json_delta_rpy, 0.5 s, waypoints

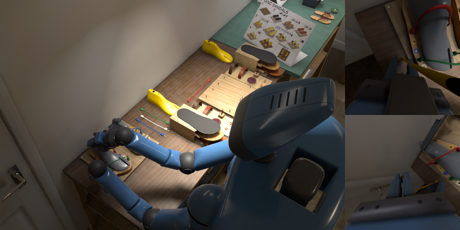R 720 154 1057, 76 21 -61, -42 -55 -72, 11. L 673 183 880, 36 -26 -90, -56 -83 2, 28. Base. Camera -119 680 2285, 40 -54 -75, -80 -60 0

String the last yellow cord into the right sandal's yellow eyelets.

{"right": {"position": {"x": 0.2, "y": 0.2, "z": -0.8}, "rotation": {"roll": -0.4, "pitch": 0.3, "yaw": -0.1}, "grip": 0.00}, "left": {"position": {"x": 0.1, "y": -0.3, "z": 0.6}, "rotation": {"roll": 0.2, "pitch": -0.6, "yaw": -0.7}, "grip": 0.00}, "base": {"forward": 0.0, "left": -0.1, "turn_left": 0.0}}
